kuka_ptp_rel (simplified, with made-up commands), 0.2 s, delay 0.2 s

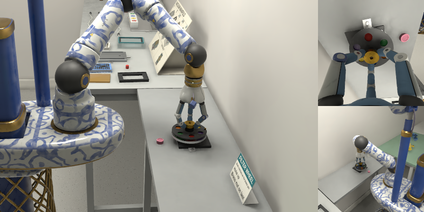R joints -54 48 -73 117 55 60 172, 460 -7 69, 0 0 -100, -77 63 0, 31, tips 0 -23 146, 22 12 146, -19 12 146. Torso joints 543. Base. Camera 161 -1380 817, 12 89 -44, 99 -12 4

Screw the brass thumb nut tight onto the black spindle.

PTP_REL {A1 0.04, A2 -0.01, A3 0.05, A4 -0.04, A5 -0.04, A6 -0.01, A7 0.04}
GRIP(33.9)
SET_thumb({thumb_x 0.0, thumb_y -3.5, thumb_z 0.3})
SET_index({index_x 3.6, index_y 1.6, index_z 1.2})
SET_middle({middle_x -3.2, middle_y 1.7, middle_z 1.1})
